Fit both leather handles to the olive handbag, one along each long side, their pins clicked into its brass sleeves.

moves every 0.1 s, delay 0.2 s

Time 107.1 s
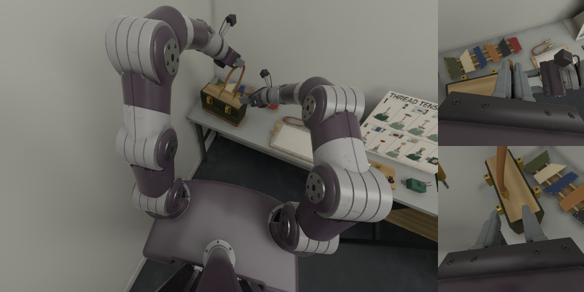C562 R531646393444563554574508567038e558566307 L523607402562567542557500418008e471541315

hold
hold
hold
hold
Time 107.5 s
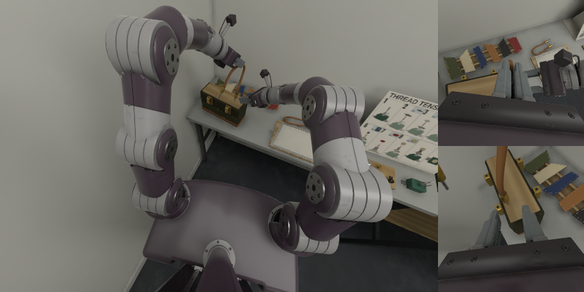C562 R531646393444563554574508567038e558566307 L523607402562567542557500418008e471541315

hold
hold
hold
hold
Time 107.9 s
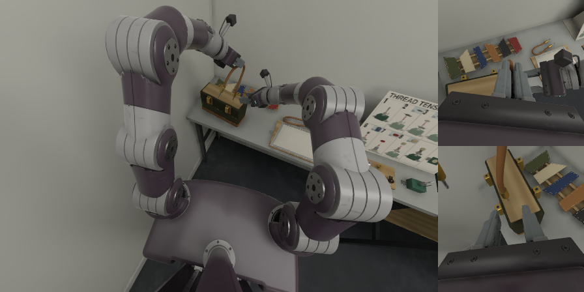C562 R531646393444563554574508567038e558566307 L523607402562567542557500418008e471541315

hold
hold
hold
hold
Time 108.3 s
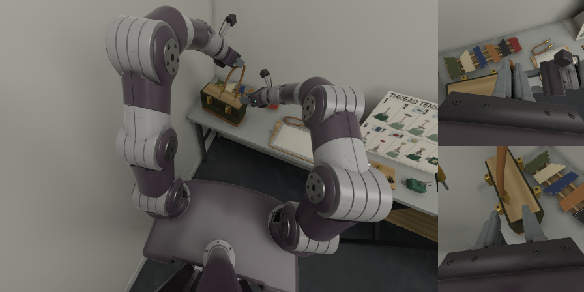C562 R531646393444563554574508567038e558566307 L523607402562567542557500418008e471541315

hold
hold
hold
hold
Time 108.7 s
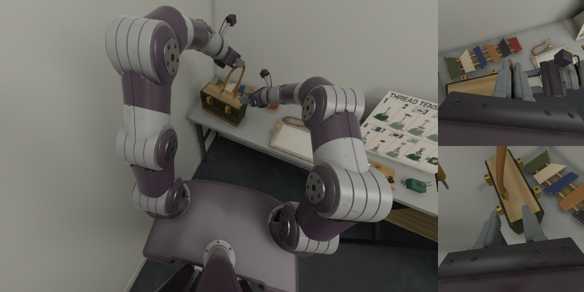C562 R531646393444563554574508567038e558566307 L523607402562567542557500418008e471541315

hold
hold
hold
hold
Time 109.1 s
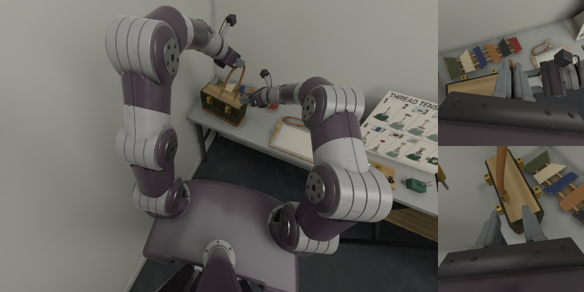C562 R531646393444563554574508567038e558566307 L523607402562567542557500418008e471541315

hold
hold
hold
hold
